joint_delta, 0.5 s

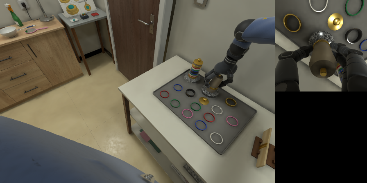R joints 104 7 -123 78 -62 19 42, 869 43 79, 0 1 -100, -49 87 1, 52, tips 0 -37 176, 15 37 178, -15 38 178. Torso joints 694. Camera 118 46 704, 49 41 -77, 64 -77 -1

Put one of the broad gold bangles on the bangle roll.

R480499496494511482499509t500495500i500505500m500505500
